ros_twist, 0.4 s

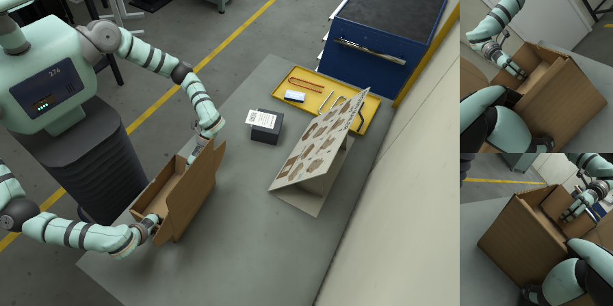R 512 -56 839, -1 5 -100, -18 98 6, 5, tips 12 31 103, 17 48 104, 4 49 104. L 468 185 859, 2 -14 -99, -18 97 -14, 23, tips 13 -24 103, 18 -59 105, 3 -60 105. Base. Camera 926 -173 1773, -36 45 -81, 77 64 1

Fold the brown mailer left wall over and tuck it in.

right_twist: {linear: {x: 0.000, y: 0.000, z: 0.000}, angular: {x: 0.00, y: 0.00, z: 0.00}}
right_gripper: {position: 0.001}
right_thumb: {thumb_x: 0.000, thumb_y: 0.000, thumb_z: 0.000}
right_index: {index_x: 0.000, index_y: 0.000, index_z: 0.000}
right_middle: {middle_x: 0.000, middle_y: 0.000, middle_z: 0.000}
left_twist: {linear: {x: 0.001, y: 0.002, z: -0.003}, angular: {x: 0.00, y: 0.00, z: 0.00}}
left_gripper: {position: 0.005}
left_thumb: {thumb_x: 0.002, thumb_y: -0.009, thumb_z: -0.003}
left_index: {index_x: 0.000, index_y: 0.006, index_z: 0.000}
left_middle: {middle_x: 0.000, middle_y: 0.005, middle_z: -0.002}
cmd_vel: {linear: {x: 0.000, y: 0.000}, angular: {z: 0.000}}
